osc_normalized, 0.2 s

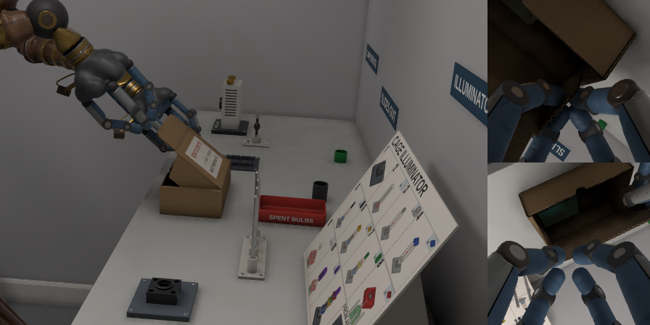R 528 -97 202, 62 21 -75, 67 35 65, 18, tips 0 -18 179, 19 0 179, 0 19 179, -20 0 179. L 618 87 101, 79 -20 -58, -57 10 -82, 5, tips 0 13 175, 17 -2 178, -1 -11 174, -11 1 174. Base. Camera 774 -1403 565, -2 95 -32, 100 4 5

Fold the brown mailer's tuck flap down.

[0.032, 0.110, 0.061, -0.152, 0.122, 0.222, 0.91, 0.000, 0.021, 0.001, -0.024, 0.000, 0.001, 0.000, -0.028, 0.001, 0.018, 0.000, 0.001, 0.000, 0.000, 0.000, 0.000, 0.000, 0.000, 1.00, 0.000, 0.000, 0.000, 0.000, 0.000, 0.000, 0.000, 0.000, 0.000, 0.000, 0.000, 0.000, 0.000, 0.000, 0.000]
